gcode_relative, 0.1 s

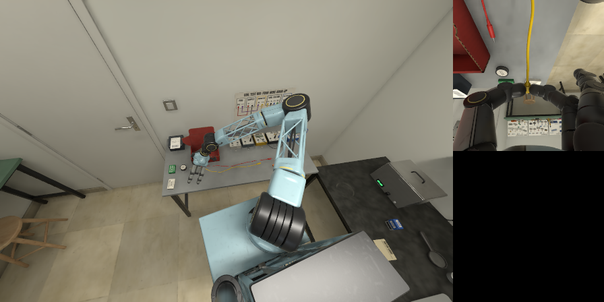R 570 213 134, 5 49 -87, -98 21 6, 4, tips 0 -16 158, 30 96 176, 0 11 160, -30 99 174. Camera 10 178 1031, 56 -20 -80, -34 -94 0

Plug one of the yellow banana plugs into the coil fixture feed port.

G91 G1 X-3.5 Y-11.4 Z20.8 A-0.4 B-0.6 C-0.5 S0.0
M100 (index) 0.0 1.4 -1.3
M100 (middle) 0.0 -1.0 -1.0
M100 (ring) 0.0 1.6 -0.9
